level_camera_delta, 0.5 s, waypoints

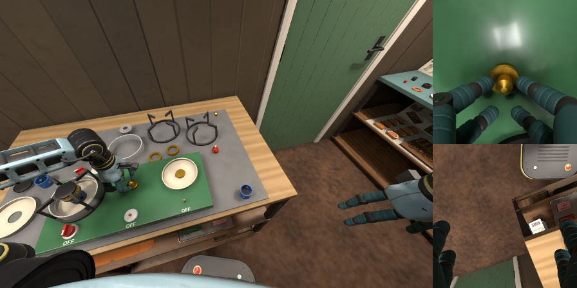R 371 392 105, 0 100 -1, -99 0 11, 112, tips 19 -66 131, 19 66 131, -19 66 131, -19 -66 131. L -332 539 262, 0 100 1, -1 1 -100, 22, tips 19 19 132, 19 -19 131, -19 -14 130, -19 15 130. Base. Camera 611, 0 77 64, 100 0 0

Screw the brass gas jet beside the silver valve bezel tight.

R500500500500500500500i500500500m500500500 L512500482500358499504t500503500i500497500m500494501r500506501 B500501500
